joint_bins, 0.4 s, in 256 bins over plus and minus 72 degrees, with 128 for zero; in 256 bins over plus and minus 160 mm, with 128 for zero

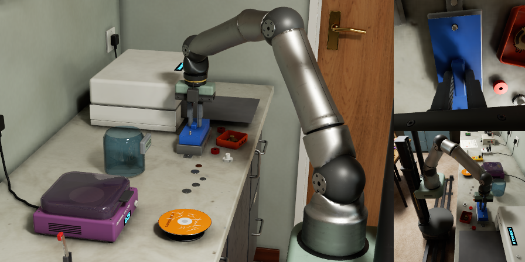R joints 51 34 10 82 -6 65 -131, 457 -406 71, 0 0 -100, -100 -1 0, 15. Torso joints 369. Camera 77 1369 752, 19 -91 -36, -98 -21 1

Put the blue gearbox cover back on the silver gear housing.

128 128 128 128 128 128 128 70 128
